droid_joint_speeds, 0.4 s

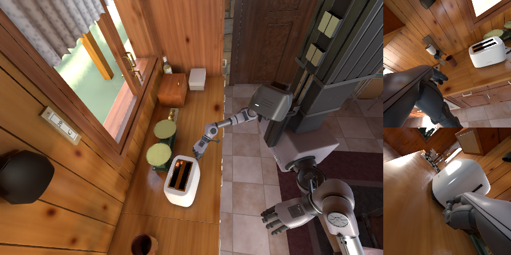R joints -11 30 106 -111 41 120, 449 -211 17, 43 14 -89, 61 68 40, 0, tips 33 78 94, 26 110 121, 5 40 64, -11 38 58, -27 36 54. L joints 67 83 137 -71 115 -127, 221 309 438, 0 0 -100, -100 0 0, 96, tips 15 12 123, 26 -105 124, 5 -106 125, -16 -106 122, -40 -102 103. Torso joints 544. Base. Camera 487 400 1213, -3 -59 -80, -97 21 -11

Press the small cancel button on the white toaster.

[0.04, -0.06, 0.00, -0.08, 0.05, 0.03, 1.00, 0.000, 0.000, 0.000, 0.000, 0.000, 0.000, 0.000, 0.000, 0.000, 0.000, 0.000, 0.000, 0.000, 0.000, 0.000, 0.01, -0.01, 0.00, 0.00, 0.01, 0.00, 0.00, 0.000, 0.000, 0.000, 0.000, 0.000, 0.000, 0.000, 0.000, 0.000, 0.000, 0.000, 0.000, 0.000, 0.000, 0.000, 0.000, 0.000, 0.000, 0.000]
